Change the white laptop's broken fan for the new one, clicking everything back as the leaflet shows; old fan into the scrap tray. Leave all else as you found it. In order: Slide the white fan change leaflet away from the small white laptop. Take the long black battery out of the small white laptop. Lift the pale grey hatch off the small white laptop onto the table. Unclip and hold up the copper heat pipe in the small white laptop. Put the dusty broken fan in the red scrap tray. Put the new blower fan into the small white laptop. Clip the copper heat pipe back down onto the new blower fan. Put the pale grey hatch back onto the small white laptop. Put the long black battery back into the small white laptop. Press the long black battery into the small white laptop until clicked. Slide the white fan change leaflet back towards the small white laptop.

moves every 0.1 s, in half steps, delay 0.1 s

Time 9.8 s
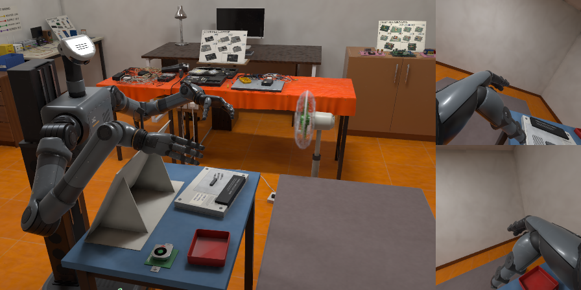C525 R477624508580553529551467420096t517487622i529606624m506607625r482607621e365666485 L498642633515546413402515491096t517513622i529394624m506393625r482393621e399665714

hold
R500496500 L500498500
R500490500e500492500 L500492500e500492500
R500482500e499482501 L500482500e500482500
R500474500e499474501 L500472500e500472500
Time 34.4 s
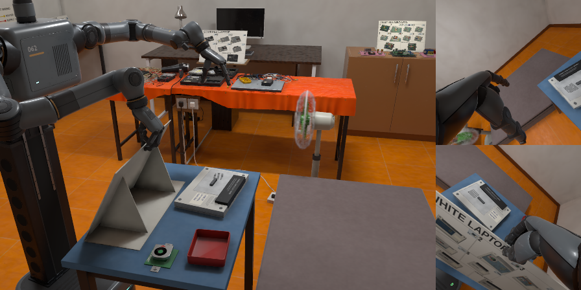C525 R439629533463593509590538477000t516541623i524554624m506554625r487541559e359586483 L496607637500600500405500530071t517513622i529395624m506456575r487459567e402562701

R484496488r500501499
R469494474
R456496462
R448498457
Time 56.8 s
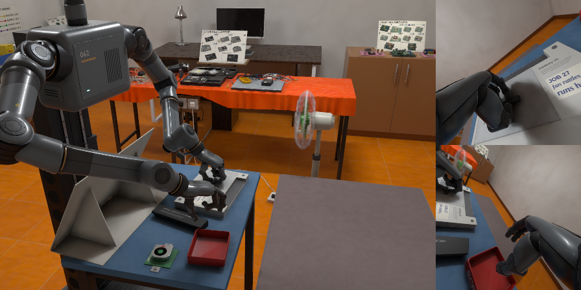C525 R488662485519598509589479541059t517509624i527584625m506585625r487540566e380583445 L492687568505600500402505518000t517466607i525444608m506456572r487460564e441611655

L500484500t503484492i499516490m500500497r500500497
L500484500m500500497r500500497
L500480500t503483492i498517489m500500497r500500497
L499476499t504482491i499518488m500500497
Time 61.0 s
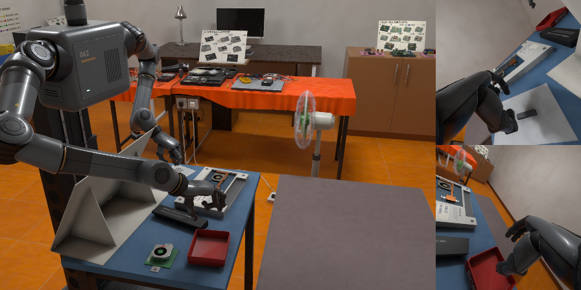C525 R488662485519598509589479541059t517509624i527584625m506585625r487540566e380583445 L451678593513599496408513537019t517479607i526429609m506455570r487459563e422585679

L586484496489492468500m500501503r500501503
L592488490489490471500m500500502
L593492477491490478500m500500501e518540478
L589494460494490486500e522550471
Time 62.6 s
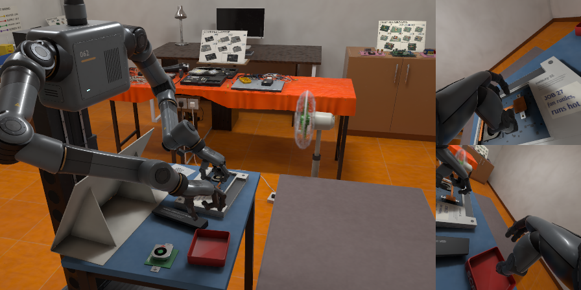C525 R488662486519598509589479541059t517509624i527584625m506585625r487540566e380583445 L494681561505600499402505519019t517479607i526429609m506456575r487460566e440615650

L500508500
L501516501500498500500
L501520501
L500522500
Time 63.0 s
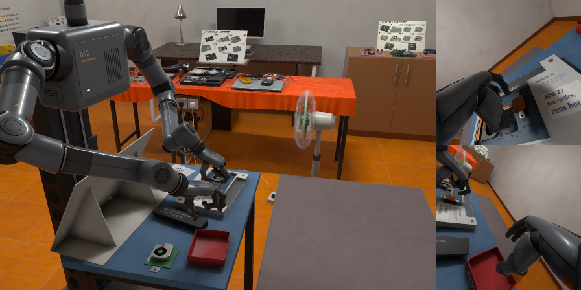C525 R488662486519598509589479541059t517509624i527584625m506585625r487540566e380583445 L494684561505600499402505518019t517479607i526429609m506456575r487460566e439616649

L499522499
L500520500
L500516500
L499512501
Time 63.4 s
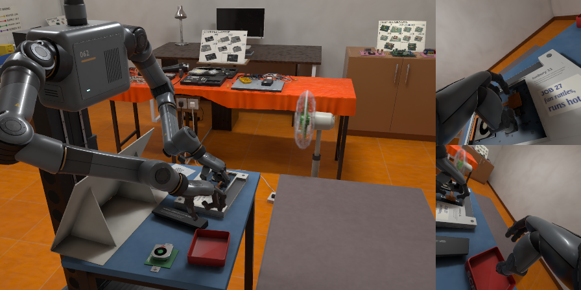C525 R488662486519598509589479541059t517509624i527584625m506585625r487540566e380583445 L494688561505600499402505518019t517479607i526429609m506456575r487460566e439616648

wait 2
L500500500
hold
Lt500497500i500503500
Lt500495500i500505500
Li500505500
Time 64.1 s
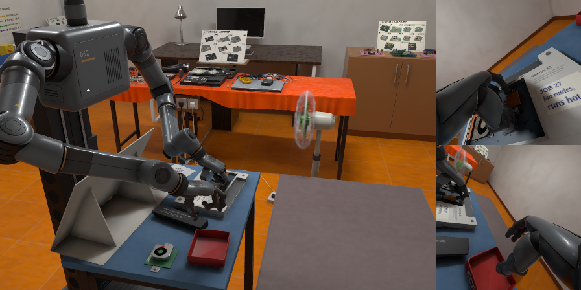C525 R488662486519598509589479541059t517509624i527584625m506585625r487540566e380583445 L494689561505600499402505518016t517476607i526431609m506456575r487460566e439617648

Li500500499
Lt500499499i500504498
Lm500500499r500500499
Lt500499499i499505499m500500498r500500498
Lt500498500m500500497
Li500505499
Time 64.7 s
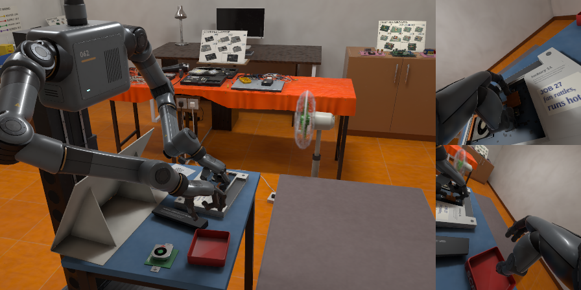C525 R488662485519598509589479541059t517509624i527584625m506585625r487540566e380583445 L494689561505600499402505518014t517475607i526432609m506456573r487460565e439617648

Lr500500499
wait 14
Lt500499499i500502499
Lt500500499i500501500
Lt500501500i500499500
Lt500502500i500498500
Lt500503501i500497500
hold
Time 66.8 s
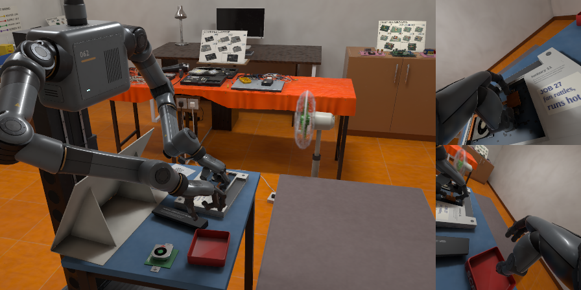C525 R488662486519598509589479541059t517509624i527584625m506585625r487540566e380583445 L494689561505600499402505518016t517476607i526431609m506456572r487460564e438617648

Li500498500
hold
Lt500502500
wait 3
L500490500
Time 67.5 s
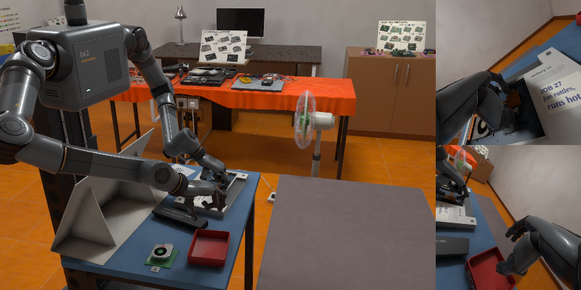C525 R488662486519598509589479541059t517509624i527584625m506585625r487540566e380583445 L494689561505600499402505518020t517479607i526428609m506456572r487460564e439617648

L499472499e510492510
L499462499m500500501r500500501
L500464500500502500500m500500502r500500502
L500476500t500499500m500500503
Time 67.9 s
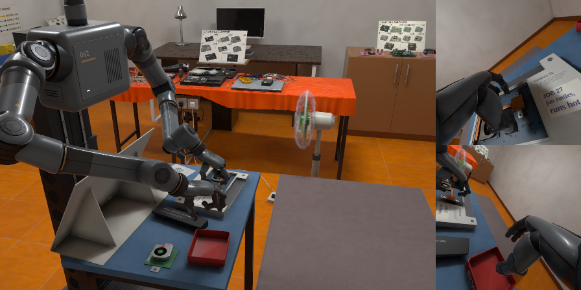C525 R488662486519598509589479541059t517509624i527584625m506585625r487540566e380583445 L494682561505600499402505518020t517479607i526428609m506456573r487460565e440615650

Lr500500502
L500498500
hold
hold
L501508501
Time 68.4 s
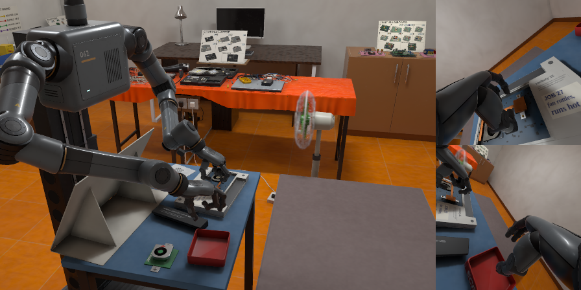C525 R488662486519598509589479541059t517509624i527584625m506585625r487540566e380583445 L494681561505600499402505519020t517478607i526428609m506456575r487460567e440615650

L501516501
L501522501
L500524500
L500522500
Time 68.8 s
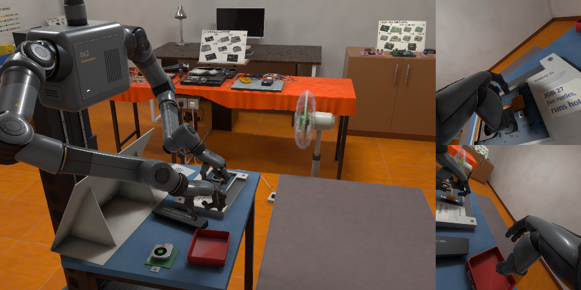C525 R488662486519598509589479541059t517509624i527584625m506585625r487540566e380583445 L494685561505600499402505519020t517478607i526428609m506456575r487460567e440616649

L500518500
L500514500
L500512500
hold
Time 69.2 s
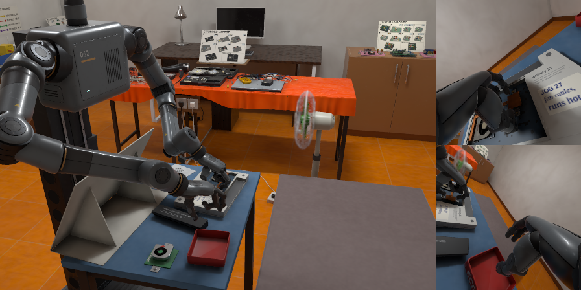C525 R488662486519598509589479541059t517509624i527584625m506585625r487540566e380583445 L494689561505600499402505519020t517478607i526428609m506456575r487460567e439617648

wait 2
Lt500496500i499505500
hold
Lt500496500i499505500
Li500500499
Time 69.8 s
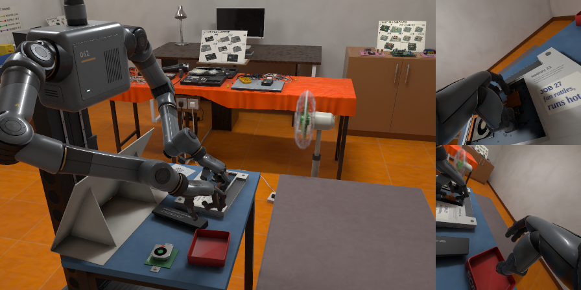C525 R488662486519598509589479541059t517509624i527584625m506585625r487540566e380583445 L494689561505600499402505519016t517476608i526432609m506456575r487460567e439617648

L499500501501498501500t501499499i500504498m500500499r500500499
Lm500500498r500500498
L500500500500500500500t500499499i499505499
Lt500498500m500500498r500500498
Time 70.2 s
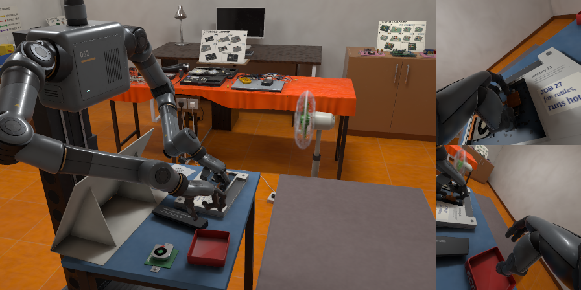C525 R488662485519598509589479541059t517509624i527584625m506585625r487540566e380583445 L494689561504600499402504518015t517475607i526432609m506456573r487460565e439617648

hold
hold
Lt500498499i500505498
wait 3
Lt500497499m500500499
Lt500496499i499506498r500499499
hold
Lt500495498i499508497m500500499
Lr500500499
Lt500493498i499510496m500500499
Lt501492498m500500499r500500499
Li499511496r500500499
Lt501491497m500500499
hold
Lt501490497i499512495m500500499r500500499
hold
Lt501488496i499513494m500500499
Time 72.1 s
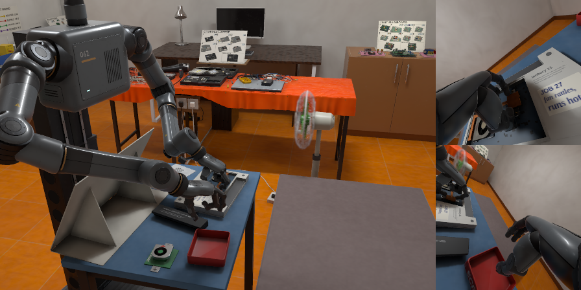C525 R488662486519598509589479541059t517509624i527584625m506585625r487540566e380583445 L494689561504600499402505518014t517475608i526433609m506456569r487459561e439617648

hold
Lt501487495i499515493m500500499r500499499
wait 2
L499498501t502485495i499516492m500500499r500500499
L499492501
L500486500t502484494i499517491m500500498
L500480500i499518490r500500499
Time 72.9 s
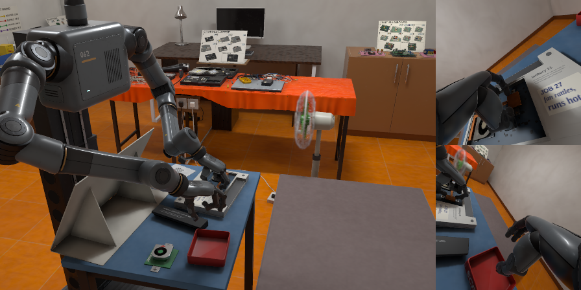C525 R488662485519598509589479541059t517509624i527584625m506585625r487540566e380583445 L494688561504600499402504518013t517474608i526433610m506456567r487458559e439617648

L499476501
L500476500t502483492i498519489
L501476499e509492505
L501478499t503481492i499520489m500499499r500499499
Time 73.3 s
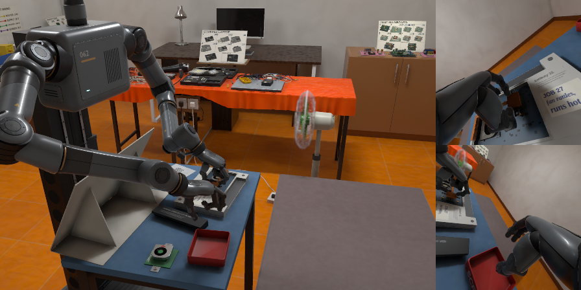C525 R488662486519598509589479541059t517509624i527584625m506585625r487540566e380583445 L494683561504600499402504518014t516475608i526433610m506456566r487458558e440615650

L501486499
Lt503480491i498521488
hold
Lt503479490i498522487m500500499r500500499
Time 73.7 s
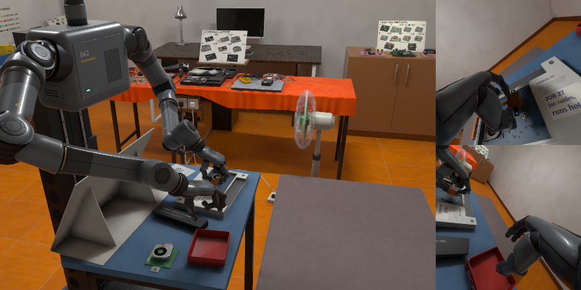C525 R488662486519598509589479541059t517509624i527584625m506585625r487540566e380583445 L494681561504600499402504518014t516475608i526433610m506455565r486457558e440615650

R502500504t500503500i500497500m500497500 L501496501
R507494525504494496500t500505500i500495500m500495500 L503482506
R513488550505488491500m500495500 L506468517500500497500
R521482571507484487500t500504500i500496500m500496500 L517466543500498492500
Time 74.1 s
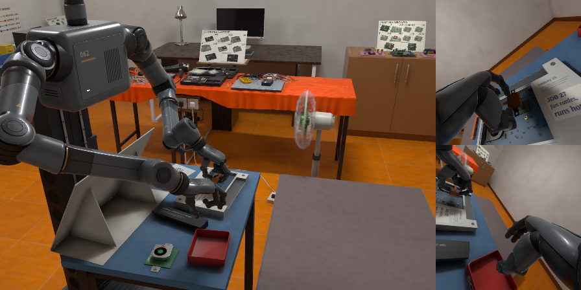C525 R489661491522597512586475545051t517513624i527580625m506580625r487540566e382584445 L495677562505600499402505518014t516475608i526433610m506455564r486457557e440613652

R526478587509480484500t501508499i500496499m500496499 L531474570498496487500
R527480594509478484500t500501500i500498500m500498500 L538478582498496485500e489452558
R526482595511478485500t500506500i500496500m500496500 L540478586498496485500e491446557
R523486595508480488500t500498500i500501500m500501500 L540478586498494485500e485446551
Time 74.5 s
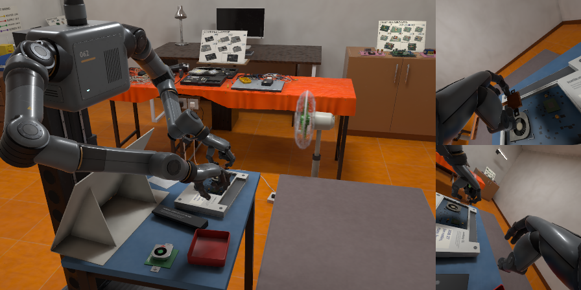C525 R495656511530593523574463555043t517517623i526577624m506577624r487540566e390588449 L503672579516599498402516515014t516475608i526433610m506455564r486457557e438604664

R520488596504480490500i500501500m500501500 L540478586498494485500e482448546
R515494599500478494500t500497500 L538478588499496483500e480450542
R513498600499478499500 L538478588499496483500e480450536
R512502601494478500500 L541478588498494485500e480454530
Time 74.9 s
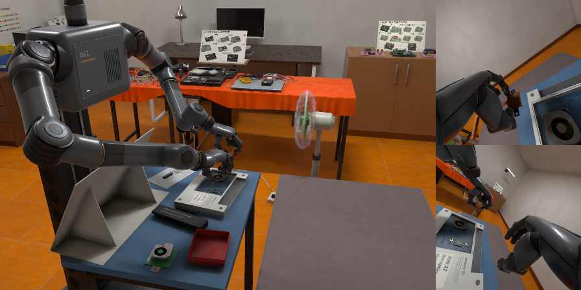C525 R499654530530591528564459565045t517516623i526578624m506578624r487540566e399590453 L511667596526597498404526511014t516475608i526433610m506455564r486457557e435595672

R508508600490478505500 L541480588498494485500e478460526
R502516600485478510500 L538480588499496483500e477464522
R499520598481478512500 L538478588499496483500
R495524596478480515500 L537480584500494486500
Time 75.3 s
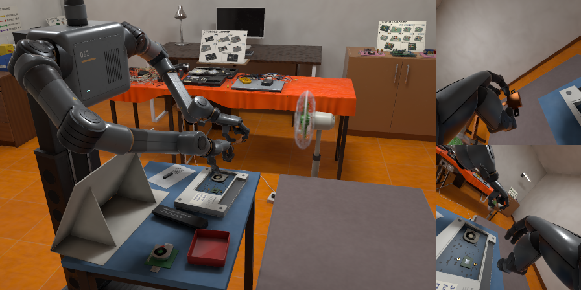C525 R500658555519595523552470580046t517516623i526578624m506578624r487540566e420584466 L522662617539592497408539507014t516475608i526433610m506455564r486457557e429584678

R493526592477482516500e585450585 L535482577498494487500
R492526591477482516500 L528486561500496489500
R493530587478482515500 L518490542500498492500e487498502
R494548574481484512500 L509494522
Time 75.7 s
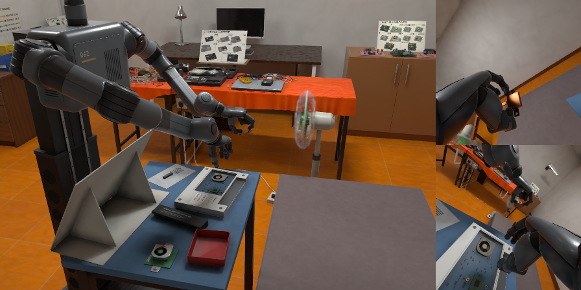C525 R498664572507599509544489589046t517516623i526578624m506578624r487540566e434576482 L528659630546589498411546504014t516475608i526433610m506455564r486457557e425583680

R495562555485488510500
R495558531492494506500e494550560
R499544510e484552526 Lt504478490m500500499
R500524497e489532506
